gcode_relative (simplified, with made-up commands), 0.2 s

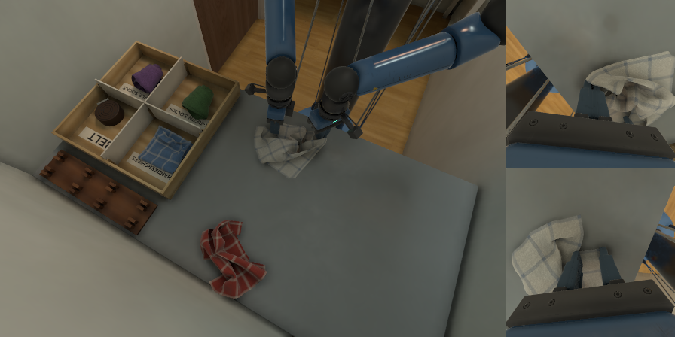R 261 -113 17, 5 2 -100, -95 -29 -6, 31. L 244 29 48, 1 0 -100, 82 -58 0, 2. Base. Camera 664 68 731, -30 -22 -93, -50 86 -4

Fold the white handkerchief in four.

T1 G91 G1 X0.5 Y0.2 Z-1.0
T2 G91 G1 X0.0 Y0.0 Z0.0 A0.0 B0.0 C0.0 S0.0
